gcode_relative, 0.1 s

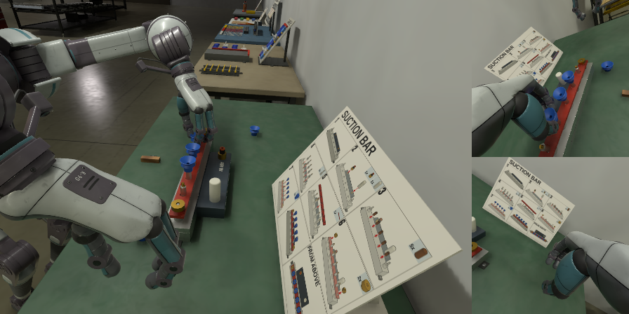R 890 -282 184, 1 0 -100, 96 27 0, 38, tips 21 29 153, 34 87 155, 9 87 154. L 759 163 128, 1 1 -100, -91 42 -1, 25, tips 22 -34 153, 34 -77 154, 9 -81 153. Base. Camera 1069 -444 497, -25 80 -54, 94 33 5

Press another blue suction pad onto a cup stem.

T2 G91 G1 X0.0 Y0.1 Z3.6 A0.0 B0.0 C0.0 S12.5
T2 M100 (thumb) -0.5 10.6 2.5
T2 M100 (index) 1.0 -5.1 1.5
T2 M100 (middle) 0.0 -5.1 1.5
